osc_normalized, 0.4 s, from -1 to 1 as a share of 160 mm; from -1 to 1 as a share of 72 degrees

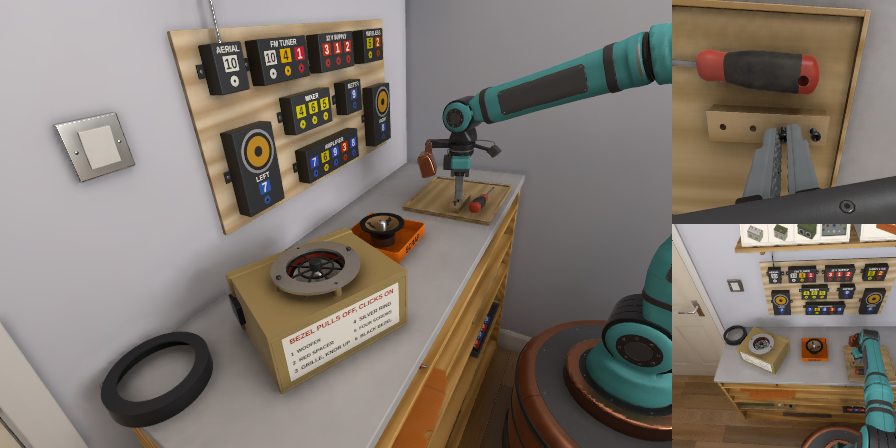R 508 -167 871, 0 0 -100, -13 99 0, 7. Camera 377 824 1301, 43 -78 -46, -90 -43 -10

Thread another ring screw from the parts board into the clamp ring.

[0.034, 0.081, 0.207, 0.001, 0.001, 0.063, 0.99]
